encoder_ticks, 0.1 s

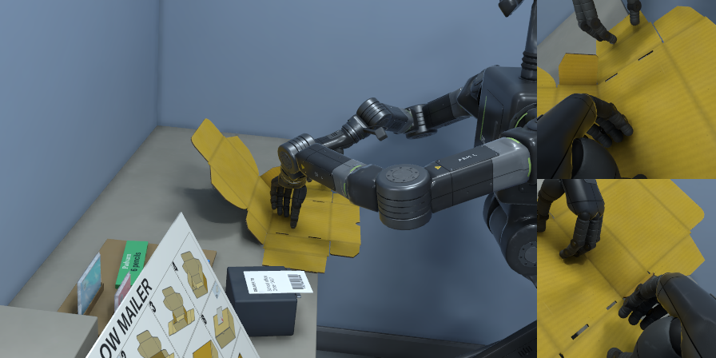R joints 38 51 -45 128 32 -66 42, 454 -157 875, 20 10 -98, 91 34 22, 35, tips 15 22 124, 21 72 126, 4 72 126, -12 72 121, -27 75 109. L joints 77 28 -82 82 94 -57 -35, 510 26 839, 0 3 -100, -14 99 3, 47, tips 15 -16 124, 21 -78 126, 4 -78 125, -12 -78 122, -28 -80 109. Torso joints 263. Base. Camera 514 1469 1502, 4 -93 -37, -99 -8 8
2476,2630,1536,3505,2408,1298,2520,35,15,22,124,21,72,126,4,72,126,-12,72,121,-27,75,109,2919,2363,1114,2978,3122,1399,1648,47,15,-16,124,21,-78,126,4,-78,125,-12,-78,122,-28,-80,109,263,0,0,2048

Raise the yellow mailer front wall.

2307,2720,1586,3594,2239,1465,2581,48,15,13,124,21,81,126,4,81,125,-12,81,121,-27,83,109,2917,2358,1102,2972,3110,1396,1652,49,15,-16,125,21,-80,126,3,-79,126,-12,-78,122,-28,-80,109,262,0,0,2048
